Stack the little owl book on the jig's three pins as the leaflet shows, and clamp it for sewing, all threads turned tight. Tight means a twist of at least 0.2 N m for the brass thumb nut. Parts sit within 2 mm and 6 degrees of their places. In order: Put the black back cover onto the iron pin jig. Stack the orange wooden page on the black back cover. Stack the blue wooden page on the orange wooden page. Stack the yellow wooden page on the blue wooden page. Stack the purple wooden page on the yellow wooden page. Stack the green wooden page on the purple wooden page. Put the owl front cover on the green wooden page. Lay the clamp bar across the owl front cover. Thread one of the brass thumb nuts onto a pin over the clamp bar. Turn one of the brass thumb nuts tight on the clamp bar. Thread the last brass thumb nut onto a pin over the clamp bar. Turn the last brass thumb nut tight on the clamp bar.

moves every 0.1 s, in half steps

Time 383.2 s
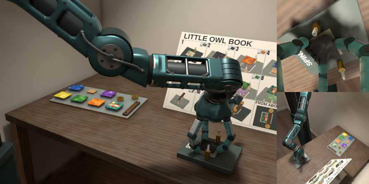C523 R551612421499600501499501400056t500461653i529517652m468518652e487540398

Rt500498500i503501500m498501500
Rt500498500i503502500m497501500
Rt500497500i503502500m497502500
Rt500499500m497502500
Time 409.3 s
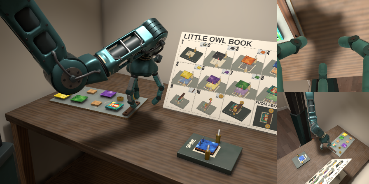C523 R503597466501600500541499409065t500459653i535520652m465520652e457558415

R408500569502474501500
R407500567502474501500
R408500566500474500500
R407500564499472502500
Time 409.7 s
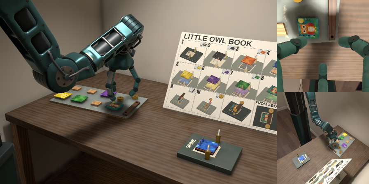C523 R484597480501600500557499418065t500459653i535520652m465520652e450559420

R405500563500472503500
R404500562502474501500
R402500560502474501500
R401500559502474501500
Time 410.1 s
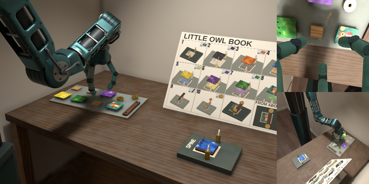C523 R464598492500600499572499431065t500459653i535520652m465520652e444559426

R402498558502474501500
R402500555502474501500
R403506553502476501500
R407516549502478501500
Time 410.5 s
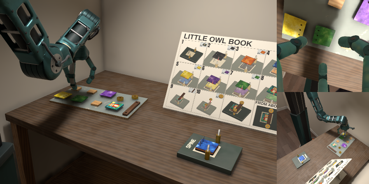C523 R443598504500600500583500445065t500459653i535520652m465520652e437556434

R420528539500484500500
R438536531500488500500
R462540520502492501500
R481534510
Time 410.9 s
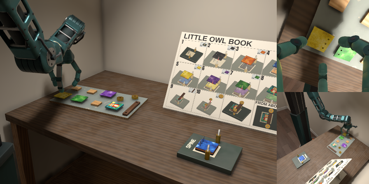C523 R429605511501600499588499453065t500459653i535520652m465520652e433554438

R493520502502498501500
R498508499
hold
hold
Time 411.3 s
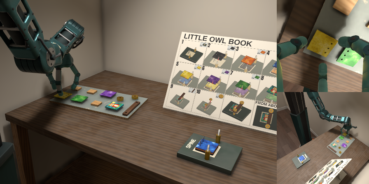C523 R429608511500600500589500454065t500459653i535520652m465520652e432554438

R500514500
R501526498
R501530496
R501526498
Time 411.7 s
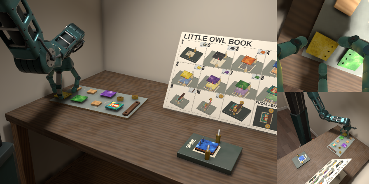C523 R429612511500600500589500454065t500459653i535520652m465520652e432555438

R500516500
hold
hold
Rt500503500i498499501m502499500
Rt500509500i493496501m507496500
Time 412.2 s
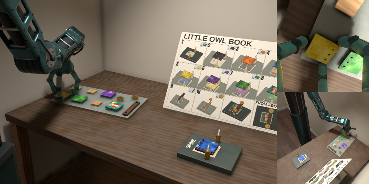C523 R429614511500600500589500454063t500461653i534520653m465520652e432555438

Rt500512500i490494500m510494500
Rt500502499i497499499m502499499
Rt500501499i494496498m506497498
Rt500501498i493496497m507496497
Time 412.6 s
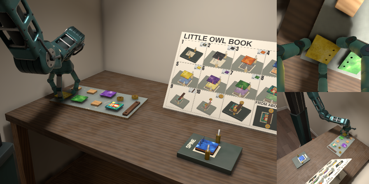C523 R429614511500600500589500454055t500466652i532518653m468518652e432555438

Rm506496498
hold
hold
R503476500
